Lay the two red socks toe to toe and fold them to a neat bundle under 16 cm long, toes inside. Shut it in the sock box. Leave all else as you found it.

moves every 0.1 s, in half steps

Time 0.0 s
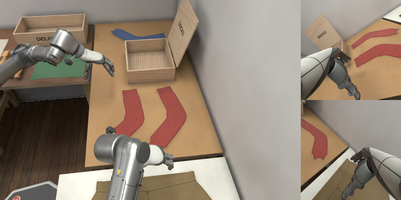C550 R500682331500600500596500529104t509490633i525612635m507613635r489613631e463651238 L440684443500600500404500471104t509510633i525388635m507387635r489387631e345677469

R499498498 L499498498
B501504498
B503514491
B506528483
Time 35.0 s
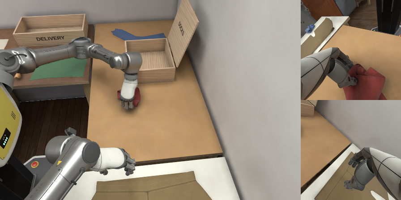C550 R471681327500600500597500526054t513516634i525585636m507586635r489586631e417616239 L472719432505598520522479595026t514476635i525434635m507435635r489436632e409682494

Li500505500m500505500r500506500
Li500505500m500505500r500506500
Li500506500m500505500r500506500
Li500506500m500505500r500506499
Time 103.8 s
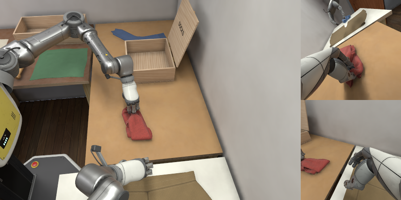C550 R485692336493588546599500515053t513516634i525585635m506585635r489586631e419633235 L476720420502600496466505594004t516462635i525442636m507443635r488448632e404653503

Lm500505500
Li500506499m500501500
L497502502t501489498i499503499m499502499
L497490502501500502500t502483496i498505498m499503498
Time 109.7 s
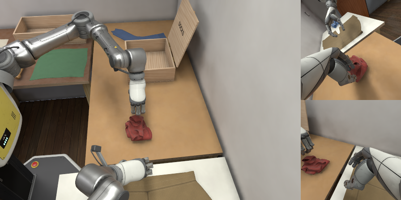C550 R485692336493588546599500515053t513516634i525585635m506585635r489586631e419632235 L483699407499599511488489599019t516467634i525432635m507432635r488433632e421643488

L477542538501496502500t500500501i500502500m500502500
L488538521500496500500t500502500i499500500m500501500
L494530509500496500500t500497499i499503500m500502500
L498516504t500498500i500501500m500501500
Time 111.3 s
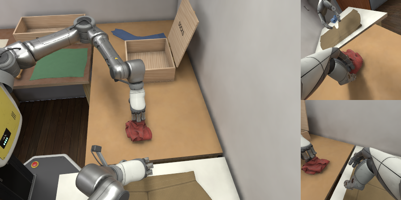C550 R485692336493588546599500515053t513516634i525585635m506585635r489586631e419632235 L484713405498599511483489598014t516464634i524435635m507434636r488434632e422651487

L515506463e527506469
L515504465500498500500e526502467
L515504465500498500500
L515502463
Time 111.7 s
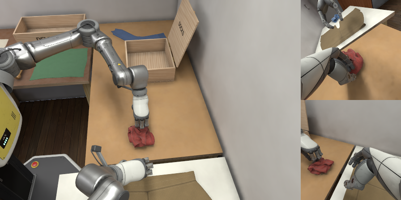C550 R485692336493588546599500515053t513516634i525585635m506585635r489586631e419632235 L487715397497599511482489598014t516464634i524435635m507434636r488434632e427651481

L515498463499498498500
L513492466
L511484470499498498500
L508474477
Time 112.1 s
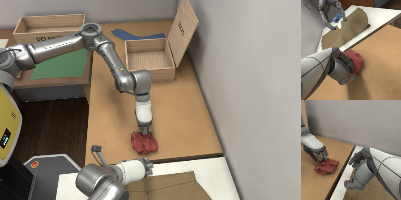C550 R485692336493588546599500515053t513516634i525585635m506585635r489586631e419632235 L491713390497599510480490597014t516464634i524435635m507434636r488434632e431652475

L504466481500498500500
L501458484502500499500t500502501i500498501m500498500r500498500
L498454490503506501500
L494454495504510499500t499503500i500497500m500497500r500497500e509468482
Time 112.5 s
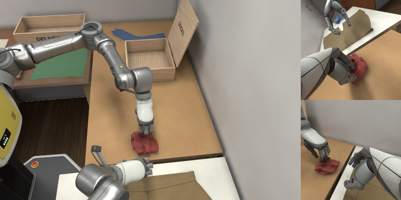C550 R485692336493588546599500515053t513516634i525585635m506585635r489586631e419632235 L492705386498599511481488598017t516466635i524433636m507433636r488433632e433648472

Re505498504 L491454497506510501500t499506500i500494500m500494500r500494500e506468484
L490458500506510501500t499508500i500491500m500491500r500491500
L490466500506512501500t498510500i500489500m500490500r500489500
L491478501506510501500t498511500i500489500m500489500r500489500
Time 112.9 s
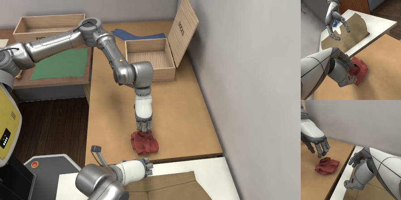C550 R485692335493588546599500515053t513516634i525585635m506585635r489586631e419632235 L490697386498599515489484598034t514474635i524424636m507424636r488423632e434642469

Lt498510500i500490500m500490500r500490500
hold
hold
Lt500501499
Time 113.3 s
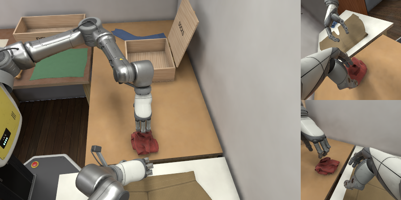C550 R485692336493588546599500515053t513516634i525585635m506585635r489586631e419632235 L490696386498599517491483598054t513484635i524414636m507414636r488414632e434641469

hold
Li500501500m500501500r500501500
L502500489504498499500t499503500i500497500m500497500r500497500
L506504474510496500500t499507500i500494500m500494500r500494500
L510506462513496501500t498510500i500490500m500490500r500490500
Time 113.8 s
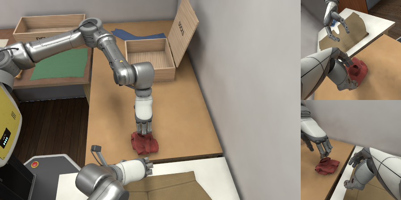C550 R485692336493588546599500515053t513516634i525585635m506585635r489586631e419632235 L491696383498598520490480597059t513486634i524412636m507412636r488411632e436640465

L509508457513496501500t498511500i500489500m500489500r500489500
L510512459513496501500t498511500i500489500m500489500r500489500
L510516462513496501500t498511500i500489500m500489500r501489500
L506528467514496500500t498510500i500490500m500490500r501490500
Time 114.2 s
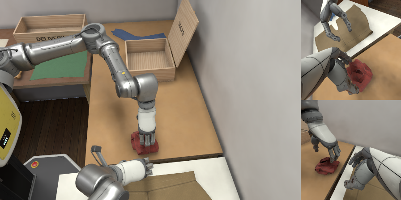C550 R485692335493588546599500515053t513516634i525585635m506585635r489586631e419632235 L493699375495595530488470595087t510501634i525397636m507398636r488397632e441640453

L503534473512496499500e513504452
L501540484509496499500e509514467
L499542491504498499500e507522478
L498542497
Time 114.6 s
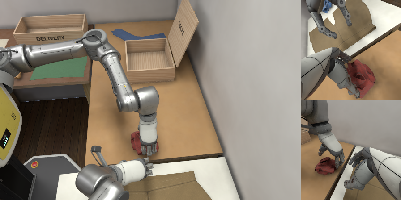C550 R485692335493588546599500515053t513516634i525585635m506585635r489586631e419632235 L494708371494593536485463592100t509507634i525391636m507391636r489390632e443642445

L498540501
L498532504
L497522502
L497510499
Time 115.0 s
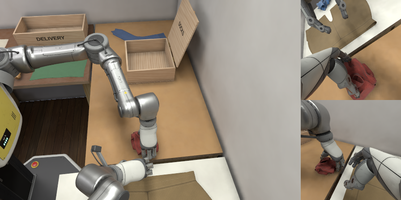C550 R485692336493588546599500515053t513516634i525585635m506585635r489586631e419632235 L494715371494593536485463592100t509507634i525391636m507391636r489390632e443646445

hold
hold
L497498502
hold
hold
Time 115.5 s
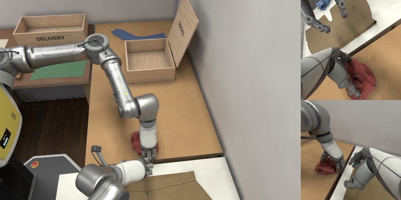C550 R485692335493588546599500515053t513516634i525585635m506585635r489586631e419632235 L494715370494593536485463592100t509507634i525391636m507391636r489390632e443647445

L498498501t501497500i500504500m500504500r500504500
L499498498503500501500t501493500i500507500m500507500r500507500
L499498496t502491500i500510500m500510500r500510500
L498498494503500501500t502491500i500510500m500511500r500510500
